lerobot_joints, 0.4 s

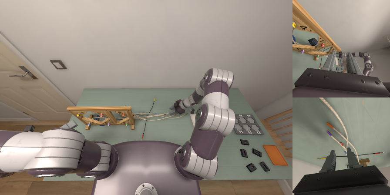R joints 20 43 25 99 -117 -34 21, 424 -202 76, 11 49 -87, -98 19 -1, 36. L joints 93 9 45 103 -136 -100 -103, 207 349 345, 73 -67 -12, -25 -43 87, 36. Torso joints 761. Base. Head 0 54. Camera 15 0 828, 59 0 -81, 0 -100 0
{"right_j1.pos": 19.8, "right_j2.pos": 43.2, "right_j3.pos": 25.0, "right_j4.pos": 99.5, "right_j5.pos": -116.6, "right_j6.pos": -33.8, "right_j7.pos": 20.6, "right_grip.pos": 38, "left_j1.pos": 93.1, "left_j2.pos": 8.9, "left_j3.pos": 44.6, "left_j4.pos": 103.4, "left_j5.pos": -135.5, "left_j6.pos": -99.7, "left_j7.pos": -103.1, "left_grip.pos": 38, "t1.pos": 761.3, "forward.pos": 0.0, "left.pos": 0.0, "turn_left.pos": 0.0, "pan.pos": 0.0, "tilt.pos": 54.0}

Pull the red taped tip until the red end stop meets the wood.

{"right_j1.pos": 19.9, "right_j2.pos": 30.5, "right_j3.pos": 16.9, "right_j4.pos": 108.9, "right_j5.pos": -129.6, "right_j6.pos": -40.5, "right_j7.pos": 36.4, "right_grip.pos": 38, "left_j1.pos": 93.2, "left_j2.pos": 8.9, "left_j3.pos": 44.5, "left_j4.pos": 103.5, "left_j5.pos": -135.5, "left_j6.pos": -99.7, "left_j7.pos": -103.1, "left_grip.pos": 38, "t1.pos": 761.2, "forward.pos": 0.0, "left.pos": 0.1, "turn_left.pos": 0.0, "pan.pos": 0.0, "tilt.pos": 54.0}
